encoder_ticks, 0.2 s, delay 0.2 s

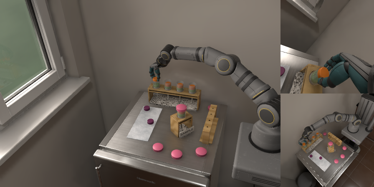R joints 33 57 25 46 -35 46 23, 658 -255 159, 0 0 -100, 85 -53 0, 32, tips 12 16 105, 18 61 105, 3 60 105. Torso joints 574. Base. Camera 177 933 906, 37 -75 -55, -92 -39 -8
2424,2691,2333,2566,1654,2576,2312,32,12,16,105,18,61,105,3,60,105,574,0,0,2048

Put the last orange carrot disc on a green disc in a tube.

2484,2598,2378,2677,1636,2576,2331,59,12,2,105,18,76,105,3,76,105,574,0,0,2048
